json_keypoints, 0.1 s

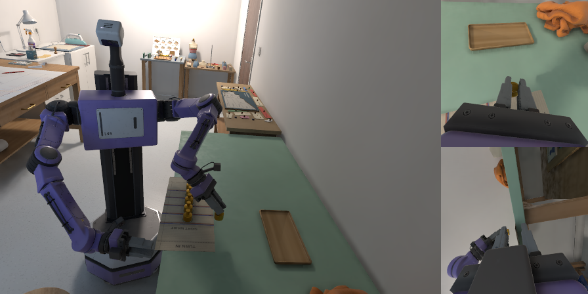R 702 38 2, 45 89 0, 0 0 -100, 30. L 679 288 101, 46 54 -70, 77 -64 0, 16. Base. Camera 1341 -47 715, -81 38 -45, 37 92 11
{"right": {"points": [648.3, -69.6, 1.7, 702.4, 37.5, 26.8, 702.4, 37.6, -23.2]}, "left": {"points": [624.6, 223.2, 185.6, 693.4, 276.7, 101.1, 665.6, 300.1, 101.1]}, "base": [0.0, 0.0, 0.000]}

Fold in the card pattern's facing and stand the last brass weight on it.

{"right": {"points": [653.9, -53.5, 1.6, 708.1, 53.6, 26.6, 708.1, 53.6, -23.4]}, "left": {"points": [607.2, 174.8, 155.6, 669.7, 233.4, 70.9, 654.1, 246.5, 70.9]}}
